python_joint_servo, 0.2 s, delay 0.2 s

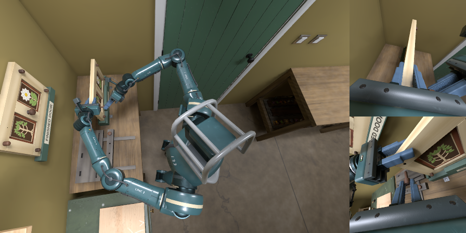R joints 106 62 -114 105 -63 24 24, 550 -178 243, 51 66 -55, 24 -73 -65, 15. L joints 89 -5 -90 43 -57 38 -41, 634 -190 259, 28 -80 -52, -94 -33 0, 22. Torso joints 445. Base. Camera 200 132 1132, -6 -36 -93, -97 -19 13
right.servo_j([1.845, 1.078, -1.992, 1.832, -1.094, 0.416, 0.413])
right.gripper.move(0.015)
left.servo_j([1.549, -0.081, -1.575, 0.743, -0.995, 0.659, -0.714])
left.gripper.move(0.022)
torso.move(0.445)
base.move(0.000, 0.000, 0.000)

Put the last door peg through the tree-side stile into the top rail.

right.servo_j([1.819, 1.044, -1.970, 1.784, -1.076, 0.410, 0.380])
right.gripper.move(0.000)
left.servo_j([1.548, -0.084, -1.576, 0.738, -0.996, 0.659, -0.714])
left.gripper.move(0.010)
